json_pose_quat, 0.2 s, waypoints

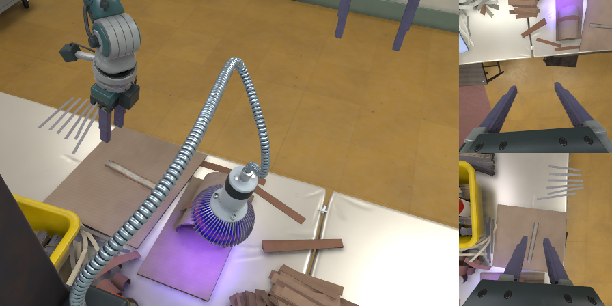R 70 -434 135, -21 -16 -96, -66 75 2, 33. L 240 -24 339, 0 0 -100, -71 -71 0, 80. Camera 699 -475 710, -62 28 -73, 40 92 1
{"right": {"position": [0.070, -0.434, 0.135], "rotation": [0.128, 0.352, -0.926, 0.038], "gripper": 0.033}, "left": {"position": [0.240, -0.024, 0.339], "rotation": [0.001, 0.924, -0.383, 0.000], "gripper": 0.080}}

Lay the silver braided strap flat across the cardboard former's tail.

{"right": {"position": [0.063, -0.443, 0.129], "rotation": [0.133, 0.306, -0.942, 0.040]}}
